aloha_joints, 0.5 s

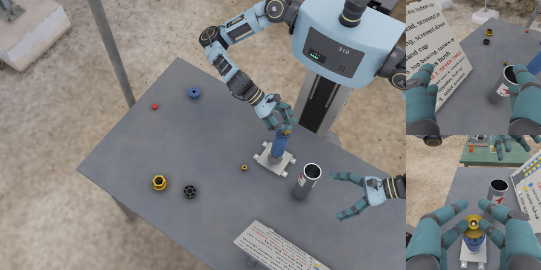R joints 40 44 -41 123 100 -65 52, 376 4 301, -8 86 -50, 100 10 0, 14, tips 19 -15 131, 19 15 131, -19 16 131, -19 -15 131. L joints 6 52 11 112 96 -70 51, 502 262 302, 50 -71 -50, -82 -57 0, 112, tips 19 66 131, 19 -66 131, -19 -66 131, -19 66 131. Torso joints 758. Base. Camera 1036 175 1477, -35 -29 -89, -59 81 -3
[0.106, 0.909, 0.185, 1.961, 1.678, -1.228, 0.888, 1.00, 0.019, 0.066, 0.131, 0.019, -0.066, 0.131, -0.019, -0.066, 0.131, -0.019, 0.066, 0.131, 0.693, 0.769, -0.718, 2.147, 1.743, -1.130, 0.911, 0.12, 0.019, -0.015, 0.131, 0.019, 0.015, 0.131, -0.019, 0.016, 0.131, -0.019, -0.015, 0.131, 0.758, 0.000, 0.000, 0.000]

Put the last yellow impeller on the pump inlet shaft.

[0.106, 0.909, 0.185, 1.961, 1.678, -1.228, 0.887, 1.00, 0.019, 0.066, 0.131, 0.019, -0.066, 0.131, -0.019, -0.066, 0.131, -0.019, 0.066, 0.131, 0.631, 0.774, -0.743, 2.127, 1.713, -1.096, 0.842, 0.12, 0.019, -0.015, 0.131, 0.019, 0.015, 0.131, -0.019, 0.003, 0.127, -0.019, -0.003, 0.127, 0.758, 0.000, 0.000, 0.000]
